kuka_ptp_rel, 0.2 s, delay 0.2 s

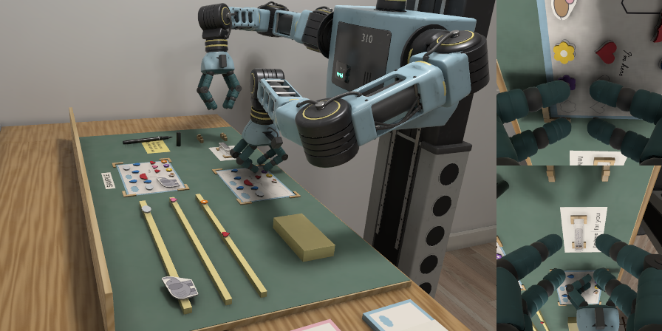R joints 104 92 -99 133 -76 84 41, 337 -278 132, 0 26 -97, -100 0 0, 28, tips 19 -22 131, 19 22 131, -19 22 131, -19 -22 131. L joints 67 6 -89 107 -114 89 101, 301 -92 11, 0 -10 -99, 100 2 0, 13, tips 19 15 109, 19 -14 108, -19 -14 109, -19 15 109. Torso joints 635. Base. Camera 737 875 451, -36 -85 -37, -93 37 5

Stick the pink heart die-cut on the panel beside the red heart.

R: PTP_REL {A1 0.03, A2 0.14, A3 0.03, A4 0.15, A5 0.00, A6 0.03, A7 0.01}
L: PTP_REL {A1 1.33, A2 0.96, A3 1.81, A4 0.13, A5 1.84, A6 1.08, A7 -1.29}
L: GRIP(14.1)
